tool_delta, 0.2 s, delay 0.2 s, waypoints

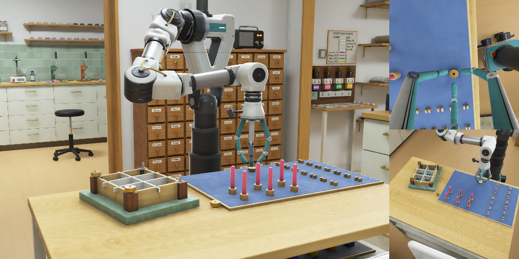R 192 339 1440, 0 100 0, 19 0 98, 38, tips 0 -25 199, 22 12 200, -22 13 199. Base. Camera 1145, 0 16 99, 100 0 0

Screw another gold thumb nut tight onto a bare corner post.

R500500510499500501501t500499500i500500500m500500500 B500500500
